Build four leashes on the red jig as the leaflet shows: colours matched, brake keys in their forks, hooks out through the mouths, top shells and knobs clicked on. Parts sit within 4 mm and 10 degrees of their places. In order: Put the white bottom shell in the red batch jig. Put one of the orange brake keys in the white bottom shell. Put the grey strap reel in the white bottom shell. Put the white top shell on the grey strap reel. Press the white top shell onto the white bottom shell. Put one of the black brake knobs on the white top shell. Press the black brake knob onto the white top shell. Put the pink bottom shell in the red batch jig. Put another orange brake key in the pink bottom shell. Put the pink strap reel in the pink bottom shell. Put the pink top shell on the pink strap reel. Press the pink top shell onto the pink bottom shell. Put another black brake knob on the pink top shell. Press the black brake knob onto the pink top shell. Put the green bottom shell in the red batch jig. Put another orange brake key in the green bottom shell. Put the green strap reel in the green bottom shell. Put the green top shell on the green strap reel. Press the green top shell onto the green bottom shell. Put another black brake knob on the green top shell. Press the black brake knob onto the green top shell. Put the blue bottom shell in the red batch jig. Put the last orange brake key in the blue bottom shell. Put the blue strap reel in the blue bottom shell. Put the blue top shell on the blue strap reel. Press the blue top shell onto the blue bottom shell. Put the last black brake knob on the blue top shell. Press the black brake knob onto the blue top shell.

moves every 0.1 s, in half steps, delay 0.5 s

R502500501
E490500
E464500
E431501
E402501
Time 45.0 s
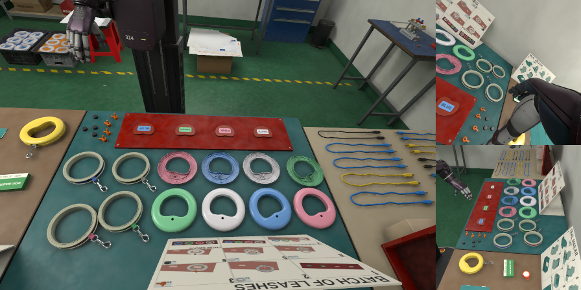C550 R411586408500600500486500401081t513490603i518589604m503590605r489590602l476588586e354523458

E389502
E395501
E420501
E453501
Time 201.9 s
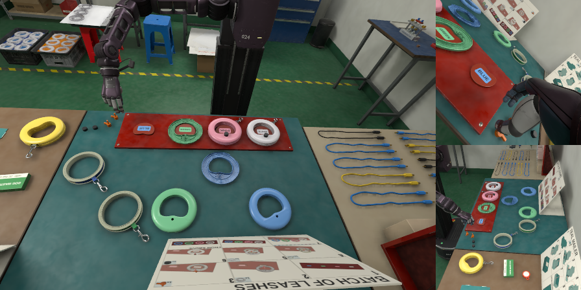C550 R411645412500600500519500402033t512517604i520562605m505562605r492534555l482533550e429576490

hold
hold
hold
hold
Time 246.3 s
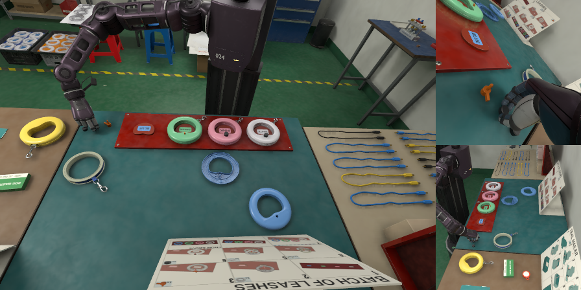C550 R390657397500600500555500416012t512528604i520553605m506552605r492534553l482533548e406583464

R609490491501476497500r500501499
R610498491501476497500
R610500491499476498500
R610500491500476500500e498502472
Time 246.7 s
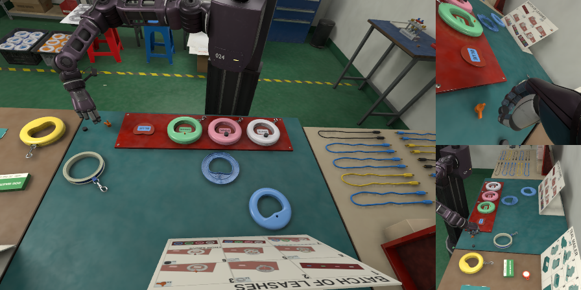C550 R398646396500600500559500420012t513527604i520552605m506551605r491534550l482534545e406578470

R609498491502476499500e498502463
R609498489499476498500
R609500489499476498500
R610500491500476500500
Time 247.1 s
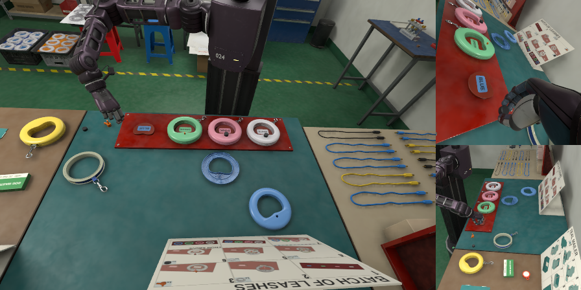C550 R420643394500600500572500431012t513527604i520553605m506551605r491535549l482534545e406578470

R609500491500476500500
R606500490500478500500
R598498492500478500500e515512429
R583498494499482498500e518504434
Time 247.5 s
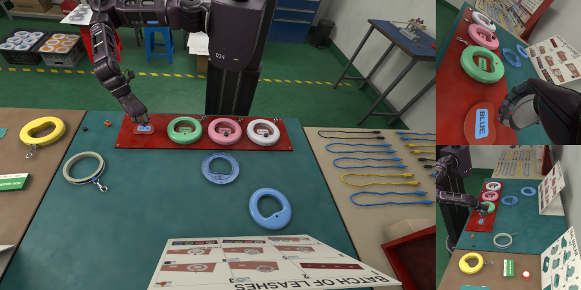C550 R443643392500600500583500445012t513527604i520553605m506551605r491535549l482534545e406579463

R566502496499486498500e516506449
R540510497500492500500
R520514500500496500500
R504510500
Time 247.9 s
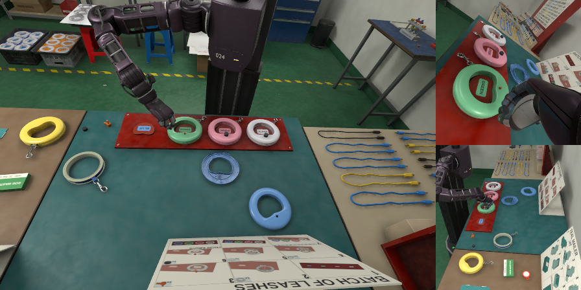C550 R466643390500600500592500460012t513527604i520553605m506551605r491535549l482534545e407583449

hold
hold
hold
R503504501499500498500
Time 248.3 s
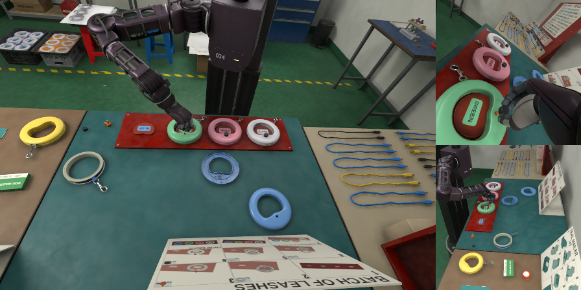C550 R480644389500600500595500470012t513527604i520553605m506551605r491535549l482534545e411585437

R502508499497500499500
R500510500t499506498i500498500
R503508501
R503508501
R503510501
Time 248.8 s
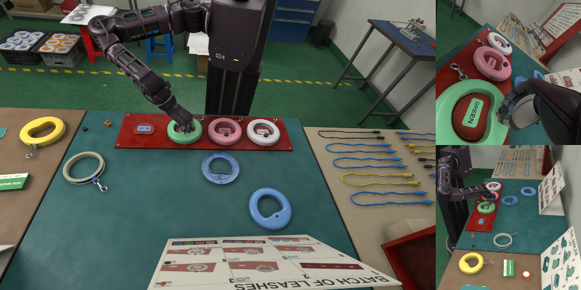C550 R480645389500600500596500471012t513527604i520553605m506551605r491535549l482534545e411585437

R502508499t501505499i500497499
R502506499
hold
R501504502
